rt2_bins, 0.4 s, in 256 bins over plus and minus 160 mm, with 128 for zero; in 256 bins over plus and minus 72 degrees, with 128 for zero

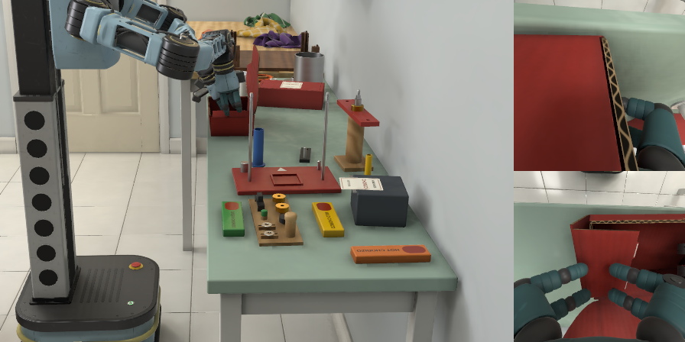R 455 -69 65, 21 8 -97, -2 100 7, 23, tips 19 -20 110, 19 19 109, -19 19 109, -19 -19 109. L 474 136 9, 54 8 -84, -4 100 7, 3, tips 19 7 108, 19 -12 106, -19 -12 107, -19 7 108. Base. Camera 327 -2090 644, 9 93 -35, 100 -9 2

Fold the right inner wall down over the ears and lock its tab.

0 128 128 128 128 128 128 205 128 130 128 128 128 128 128 128 128 128 128 128 128 128 128 128 128 128 255 128 128 128 128 128 128 128 128 128 128 128 128 128 128 128
